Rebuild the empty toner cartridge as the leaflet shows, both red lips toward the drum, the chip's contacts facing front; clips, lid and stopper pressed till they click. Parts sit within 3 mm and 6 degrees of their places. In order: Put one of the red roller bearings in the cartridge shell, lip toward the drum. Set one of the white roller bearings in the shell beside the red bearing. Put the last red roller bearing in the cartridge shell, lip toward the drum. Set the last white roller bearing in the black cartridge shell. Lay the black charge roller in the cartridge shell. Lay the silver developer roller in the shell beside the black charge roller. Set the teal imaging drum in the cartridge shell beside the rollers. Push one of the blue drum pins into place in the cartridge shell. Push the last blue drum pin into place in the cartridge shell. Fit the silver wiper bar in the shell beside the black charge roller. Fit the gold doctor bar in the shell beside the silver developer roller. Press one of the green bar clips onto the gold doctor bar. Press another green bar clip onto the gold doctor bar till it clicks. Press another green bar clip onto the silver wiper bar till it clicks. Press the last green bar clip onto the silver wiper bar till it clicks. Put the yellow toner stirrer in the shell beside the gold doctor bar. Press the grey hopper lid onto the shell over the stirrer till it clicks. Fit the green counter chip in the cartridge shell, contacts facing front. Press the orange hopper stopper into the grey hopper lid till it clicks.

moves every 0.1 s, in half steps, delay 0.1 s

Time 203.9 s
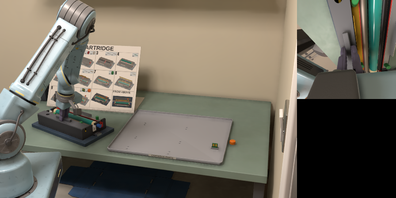C523 R411680620477596517559500580011e444569562

hold
hold
hold
hold
hold
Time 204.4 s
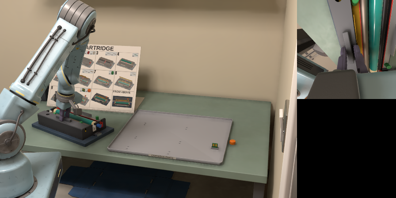C523 R412680620477596516559501580017e444570562

R500486500
R500468498
R512452495500504500500
R529444493498508500511
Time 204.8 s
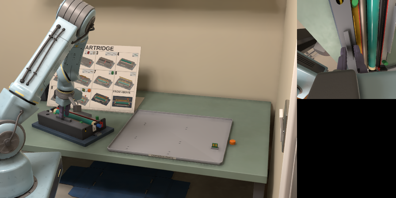C523 R412676620477596516560501580017e444568560

R565458484494514499500
R596478477492522499500e535498448
R612494473490528501500e542506454
R616504471490528501500
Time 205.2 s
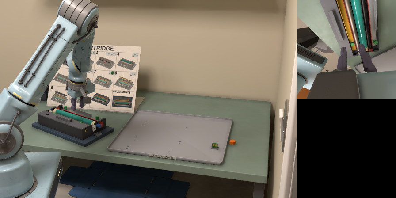C523 R428668616480597515570504571028e448564549

R616508471490528499500
R616510471492528497500
R618510473492528497500
R618510473492528497500
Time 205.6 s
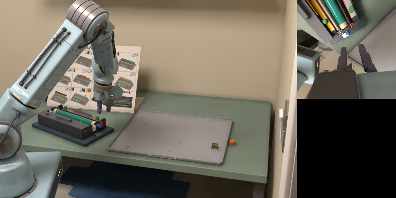C523 R457670609484598511585508552028e457568540

R618510471492528497500
R614508471492528497500
R614508471492528497500
R616510473494528497500
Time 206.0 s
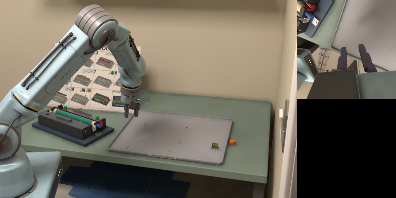C523 R480672603487599508593509534028e462571537

R618510473494528497500
R616510471494528497500
R616508471494528497500
R614508473494528497500
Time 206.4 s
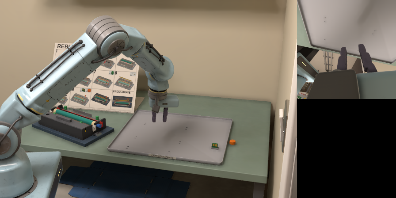C523 R505674597491599506599508513028e469579536

R618510473493528495500
R616510473495528494500
R614510473495528494500
R608514476495526494500
